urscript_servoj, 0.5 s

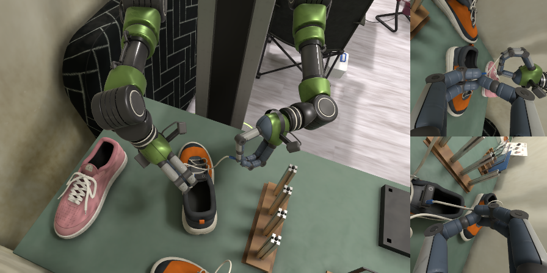R joints -11 8 87 22 -93 -40, 557 9 198, 37 76 -53, 49 33 81, 0, tips 0 -5 129, 12 1 131, -12 3 132. L joints 12 -19 92 105 -71 48, 464 103 190, 67 -56 -49, 9 -60 80, 0, tips 0 6 129, 12 -4 131, -12 -6 131. Torso joints 803. Base. Camera 810 71 790, -55 -8 -83, -22 98 4
servoj([-0.1911, 0.1456, 1.5219, 0.3828, -1.6207, -0.7004]) # right
rq_move(255) # right
set_thumb([0.000, -0.005, 0.129]) # right
set_index([0.012, 0.001, 0.131]) # right
set_middle([-0.012, 0.003, 0.132]) # right
servoj([0.2096, -0.3284, 1.6078, 1.8332, -1.2313, 0.8396]) # left
rq_move(255) # left
set_thumb([0.000, 0.006, 0.129]) # left
set_index([0.012, -0.004, 0.131]) # left
set_middle([-0.012, -0.006, 0.131]) # left
set_torso([0.803])
set_base([0.000, 0.000, 0.0000])

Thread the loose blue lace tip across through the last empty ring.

servoj([-0.2357, 0.1408, 1.5650, 0.2466, -1.4999, -1.0888]) # right
set_thumb([0.000, 0.003, 0.124]) # right
set_index([0.012, -0.003, 0.128]) # right
set_middle([-0.012, -0.005, 0.127]) # right
set_thumb([0.000, 0.005, 0.128]) # left
set_middle([-0.012, -0.003, 0.129]) # left
set_base([0.000, 0.000, 0.0002])
